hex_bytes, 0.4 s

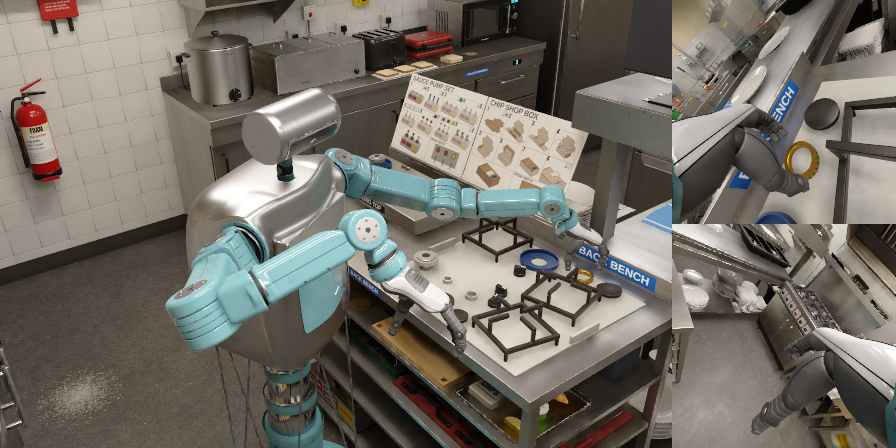R 116 687 864, 0 100 0, 89 0 -46, 96, tips 15 -12 123, 21 106 124, 4 106 125. L 628 956 1485, 0 100 0, -100 0 -3, 69, tips 15 -5 125, 21 -89 126, 4 -89 125. Base. Camera 1006, -2 47 88, 100 5 0

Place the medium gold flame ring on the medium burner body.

8008008008008008000008008008008008008008008008008037FF88A800800800460800800800800800800800800800800800800
